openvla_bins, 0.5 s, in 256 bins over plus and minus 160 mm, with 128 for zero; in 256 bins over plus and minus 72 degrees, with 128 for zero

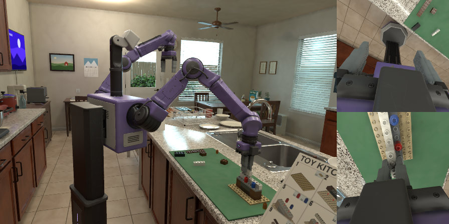R 344 249 1005, -3 98 18, -95 3 -31, 14. L 0 -272 1493, -3 98 18, 66 15 -74, 94. Base. Camera 523, 3 -98 -18

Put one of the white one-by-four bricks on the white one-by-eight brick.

128 133 129 128 128 128 1 128 128 128 128 128 128 255 128 128 128
